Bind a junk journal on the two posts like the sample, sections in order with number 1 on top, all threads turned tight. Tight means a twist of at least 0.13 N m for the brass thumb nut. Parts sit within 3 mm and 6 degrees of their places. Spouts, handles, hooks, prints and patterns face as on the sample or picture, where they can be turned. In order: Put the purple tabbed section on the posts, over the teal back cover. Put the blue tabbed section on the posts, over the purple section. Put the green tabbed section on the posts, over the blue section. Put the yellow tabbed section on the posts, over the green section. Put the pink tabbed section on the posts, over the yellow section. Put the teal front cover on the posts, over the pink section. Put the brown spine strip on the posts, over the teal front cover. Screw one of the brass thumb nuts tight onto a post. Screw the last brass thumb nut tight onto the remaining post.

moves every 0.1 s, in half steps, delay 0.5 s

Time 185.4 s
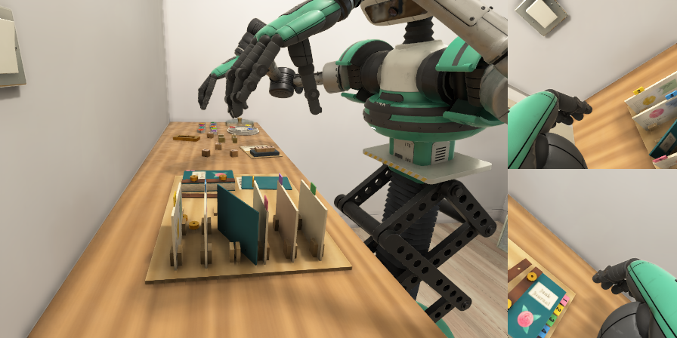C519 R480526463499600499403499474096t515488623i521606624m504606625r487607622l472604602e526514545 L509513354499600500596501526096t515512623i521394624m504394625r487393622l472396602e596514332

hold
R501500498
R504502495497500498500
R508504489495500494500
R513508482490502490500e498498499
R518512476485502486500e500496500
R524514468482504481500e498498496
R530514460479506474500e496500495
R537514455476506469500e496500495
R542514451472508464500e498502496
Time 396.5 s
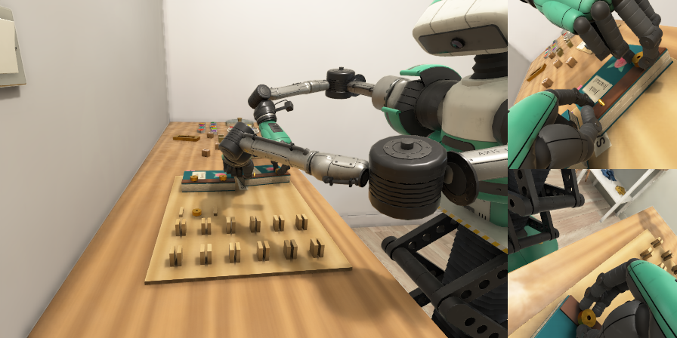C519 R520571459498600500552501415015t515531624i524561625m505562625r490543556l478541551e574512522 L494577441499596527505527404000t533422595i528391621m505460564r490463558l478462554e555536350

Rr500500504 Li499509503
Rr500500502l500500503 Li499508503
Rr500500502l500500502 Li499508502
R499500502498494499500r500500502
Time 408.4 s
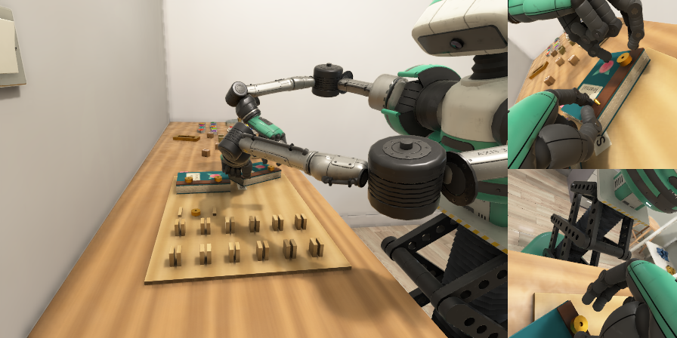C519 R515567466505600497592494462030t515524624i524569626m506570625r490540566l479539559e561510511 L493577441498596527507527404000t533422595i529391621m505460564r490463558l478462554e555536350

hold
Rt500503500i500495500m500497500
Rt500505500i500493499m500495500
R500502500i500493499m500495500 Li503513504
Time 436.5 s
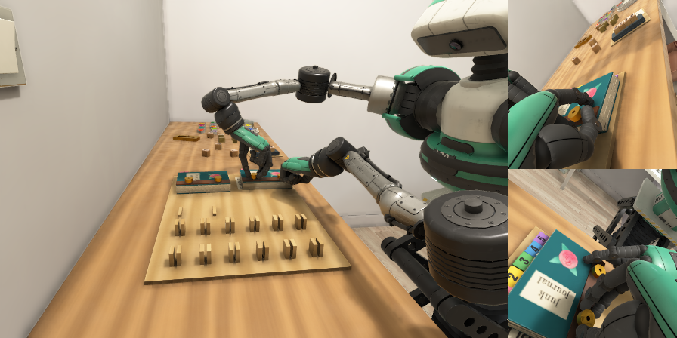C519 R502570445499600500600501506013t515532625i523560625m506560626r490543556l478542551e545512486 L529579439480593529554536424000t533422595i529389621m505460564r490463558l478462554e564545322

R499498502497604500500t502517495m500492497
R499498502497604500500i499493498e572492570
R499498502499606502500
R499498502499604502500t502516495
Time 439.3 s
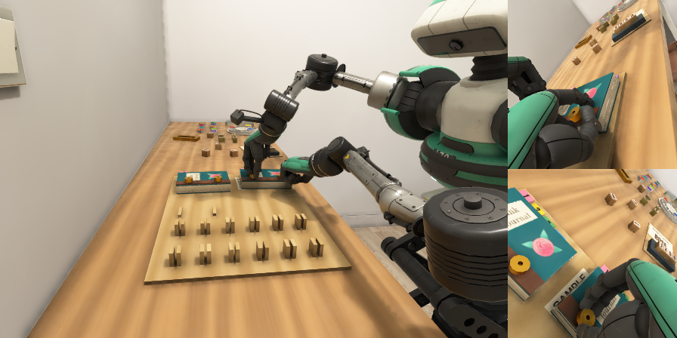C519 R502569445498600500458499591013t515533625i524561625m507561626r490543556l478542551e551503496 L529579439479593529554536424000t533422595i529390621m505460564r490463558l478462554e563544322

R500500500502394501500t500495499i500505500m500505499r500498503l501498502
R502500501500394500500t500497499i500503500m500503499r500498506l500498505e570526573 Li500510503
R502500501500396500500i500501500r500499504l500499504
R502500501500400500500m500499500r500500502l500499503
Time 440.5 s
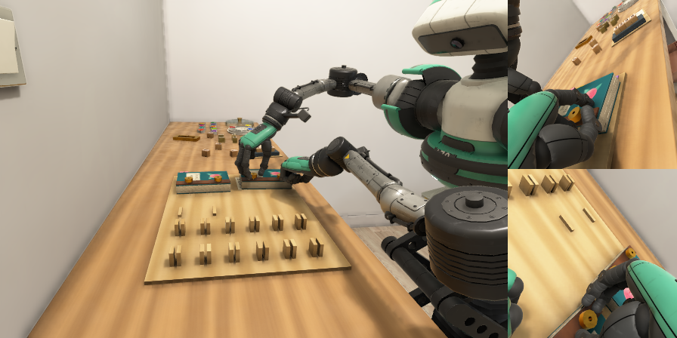C519 R502569445498600502418499443025t514526624i524567625m507567625r490541562l478539557e577511524 L529579439479593530554536424000t533422595i529390621m505460564r490463558l478462554e564544322

R498500499500394500500 Li499511503
R498498499500394500500r500499501e428502433
R501498498501394498500
R503500500503392500500e436498419 Li499511504
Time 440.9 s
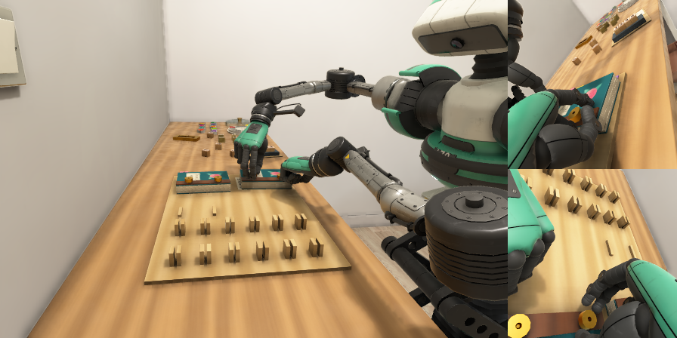C519 R502570445498600501465500406025t514526624i524567625m507567625r490541565l478539559e573513522 L529579439479593529554536424000t533422595i529390621m505460564r490463558l478462554e564544322

R500502500503392500500 Li499511504
R499500502503394500500e455494420
R502502501503394500500 Li500509503
R502500501504406501500
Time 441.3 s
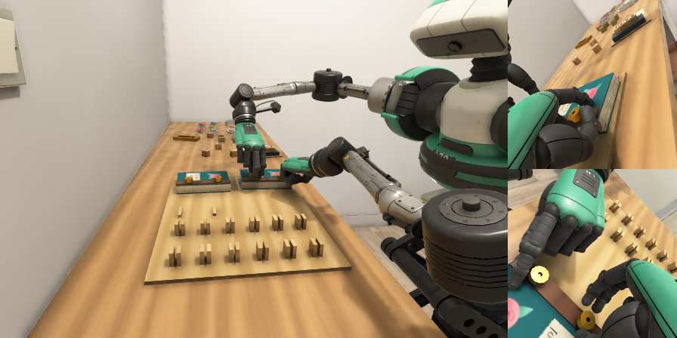C519 R502570445498600500540501408025t514526624i524567625m507567625r490541566l479539560e560514511 L528579439479593529554536424000t533422595i529391621m505460564r490463558l478462554e563545322

R499500502504446501500e489492469 L503510500
Rt501501500 Li499509503
Li499509503
hold
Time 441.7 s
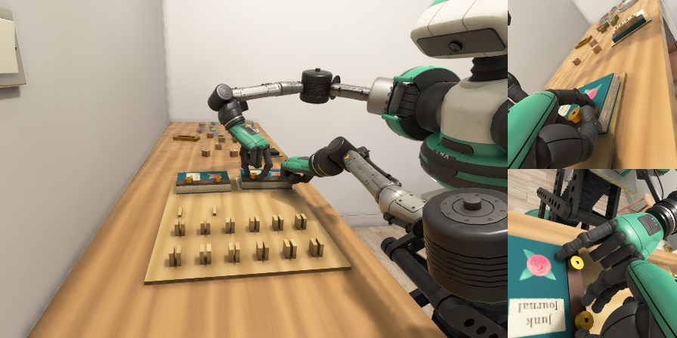C519 R502570445498600499594501465025t514526624i524567625m507567625r490540566l479539560e548514494 L529579439479593530554536424000t533422595i529391622m505460564r490463558l478462554e563545322

hold
R499500502500500500500i500499500m500499500
Rt500504500i500495500m500495500
Li500508503
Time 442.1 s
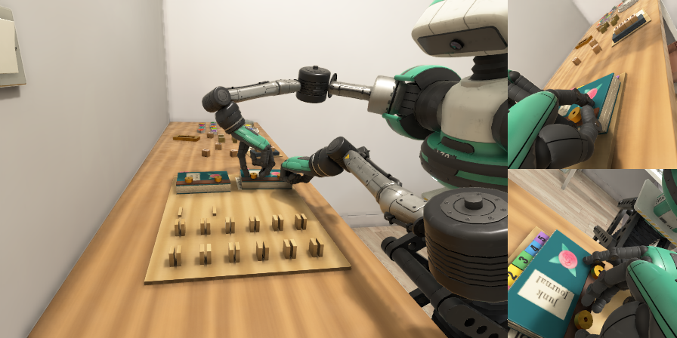C519 R502569445498600500600502508025t515526624i524567625m507567625r490540566l479539560e545512487 L529579439479593530554536424000t533422595i529391622m505460564r490463558l478462554e563544322

R499500502500508500500t500504500i500495500m500496500
R499500502500544500500t500503499i500500499m500499499r500500499
R499500502500582500500t501508498i499498499m499498498r500500497l500500498e520504546 Li500508502
R500500503498602499500t502514495i499495498m499495497l501500497 Li500507502
R500500503497606500500t502515496r500500497 Li499508502
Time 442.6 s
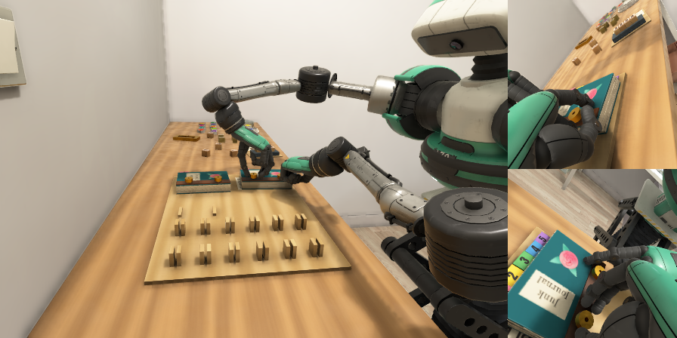C519 R502570445498600500600502508022t515528624i524565625m507565625r490540566l479539560e545512487 L529579439479593530554536424000t533422595i529391622m505460564r490463558l478462554e563544322

R502500501497608500500t502514496i499493498m500494498r500500497l501501497e553500583
R502498501498608499500r500500497
R502498501498606499500r500500497l500500498
R500498500499606502500m500494498r500500497l500500498e572492570
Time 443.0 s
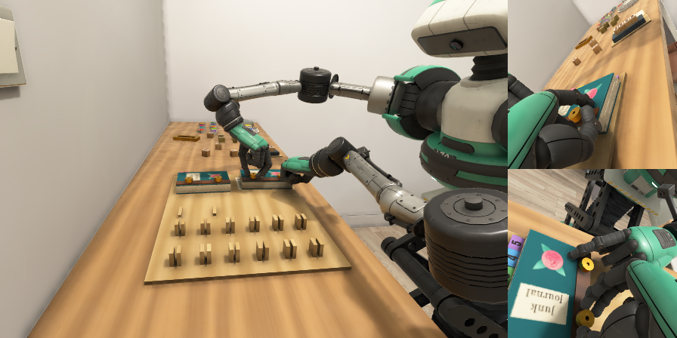C519 R502570445498600501594502467015t514531624i523562625m506561624r490540564l479539559e546513491 L529579439479593530554536424000t533422595i529390621m505460564r490463558l478462554e563544322

R500500500499608502500i499493498l500500498
R500498500499606502500
R500500500497598500500r500501498l500501498
R500500500496590502500
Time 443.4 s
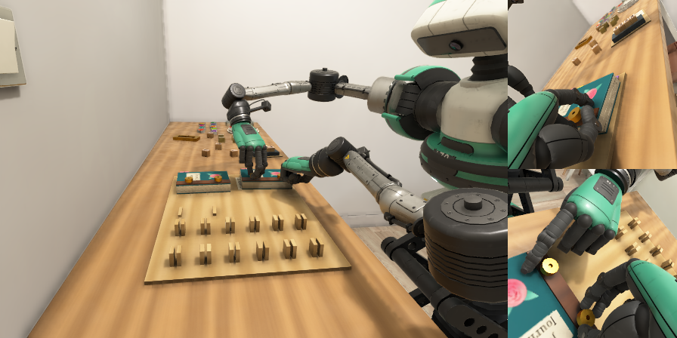C519 R502570446499600501543502410013t514532623i524561625m506560624r490540561l479540555e557513508 L529579439479593530554536424000t533422595i529390621m505460564r490463558l478462554e563545322

R500498500498584503500 Li500508503
R500498500499582502500i498492498r499501499l500501499
R498500499500582500500
R498500499500588500500e478486486 Li500508503
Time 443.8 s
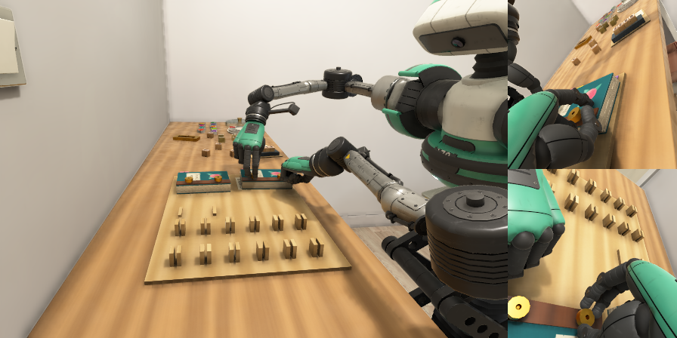C519 R502570446499600502466501406013t514533623i524561625m506560624r491540558l479540553e571512520 L529579439479593529554536424000t533422595i528390621m505460564r490463558l478462554e564544322

R498498499500594500500r500502499
R497498500500600500500e445470460
R497500500500604500500
R497500500500606500500 Li500508502
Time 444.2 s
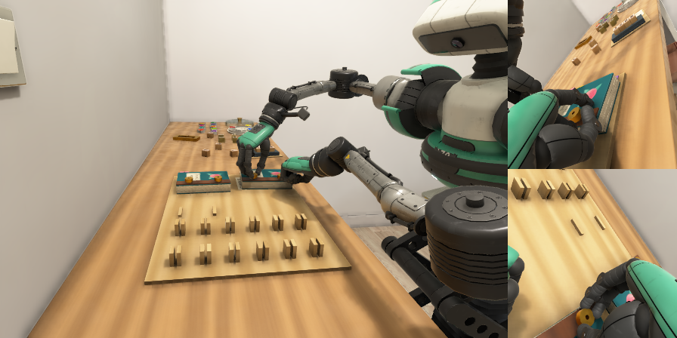C519 R502569446498600501417499444013t515532623i524561625m506560624r490541557l478541551e577512524 L529579439479593530554536424000t533422595i528390621m505460564r490463558l478462554e564544322

R498498499500606500500e428474420
R497500500501608498500
R497500500501606498500
R500500500501576498500
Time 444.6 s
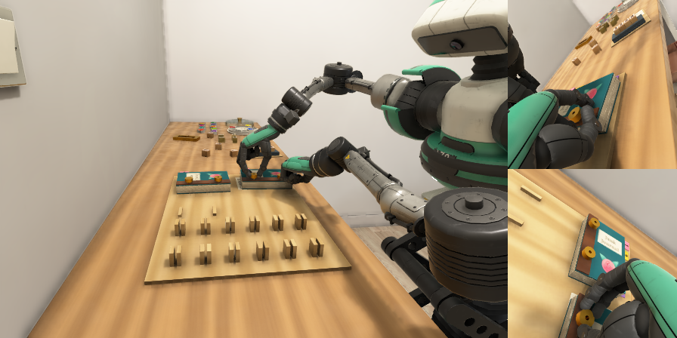C519 R502569446498600500401498511013t514532624i523561625m506559624r490543556l478542551e570508519 L529579439479593530554536424000t533422595i529390622m505460564r490463558l478462554e563544322

hold
R500498500501508498500
Re498494493
Li500508503
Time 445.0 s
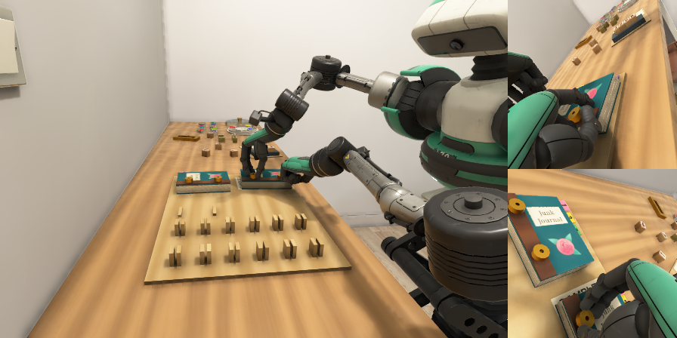C519 R502569446498600499431499572013t514532624i523561625m506559624r490543556l478542551e556504504 L529579439479593529554536424000t533422595i529390621m505460564r490463558l478462554e563544322

hold
Rt503513496i499494497m500496498
Rt501506498i500497499m500498499
R497500500t500499500i500500501m500501500
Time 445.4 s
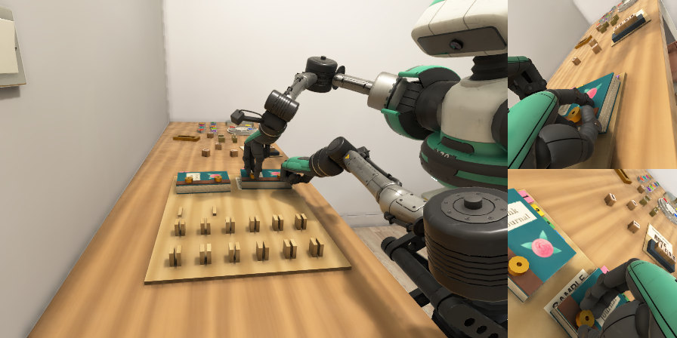C519 R502569446498600500459499591013t514532624i523561625m506559624r490543556l478542551e551505497 L529579439479593529554536424000t533422595i529390621m505460564r490463558l478462554e563544322

R497500500500468500500i500501500
R498500499500426500500t500499500i500502500m500501500e534496551
R500500500500402500500t500498500i500503500m500502500 Li499509503
R502500501500396500500t500498500i500503500m500502500e562510577
R502500501500394500500t500498500m500502500
R503500500500394500500i500502500m500502500r500499502l500499501
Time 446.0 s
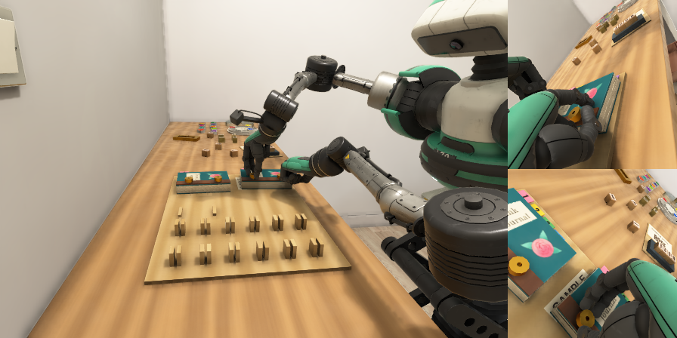C519 R501569445498600500456499590016t513530624i524561626m506561625r490543556l478542551e551504497 L529579439479593529554536424000t533422595i529390621m505460564r490463558l478462554e563544322

R502500501500398500500t501499500m500502500r500498504l500498504e566526558
R500500500500400500500m500502500r500498507l500499503
R499500502500406500500i500501500l501499505
R499502502500414500500
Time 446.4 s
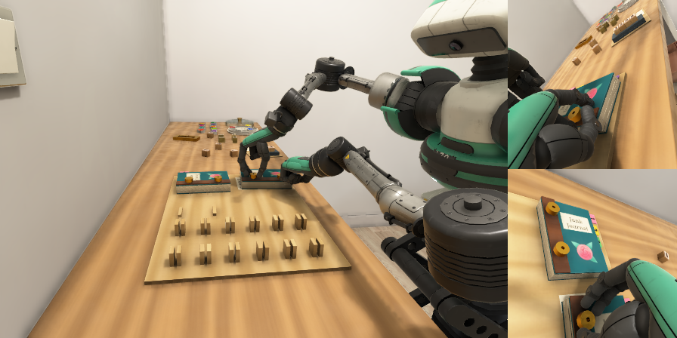C519 R501569445498600500408498538021t513528624i524564625m506563625r490543556l478542551e561505510 L529579439479593530554536424000t533422595i529390621m505460564r490463558l478462554e563545322

R499500502498418499500t501500501m500501501r500500502l500500503
R500500500498418499500r500500502l500500502
R499500502498416499500r500500502
R499500502500410500500r500500502
